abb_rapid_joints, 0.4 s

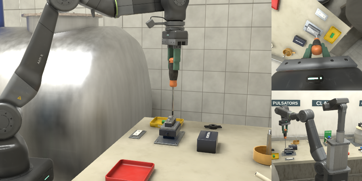R joints -28 35 48 0 97 0, 591 212 251, 0 -1 -100, -48 88 0, 31. Torso joints 318. Camera 661 -903 367, -18 97 -18, 98 18 0
MoveAbsJ [-28.4,34.7,48.2,-0.2,97.3,-0.4], vmax, fine, tool0;
g_MoveTo 30.9;
Set_torso [318.1];

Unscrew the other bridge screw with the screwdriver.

MoveAbsJ [-28.1,34.6,48.3,0.3,97.1,52.4], vmax, fine, tool0;
g_MoveTo 14.9;
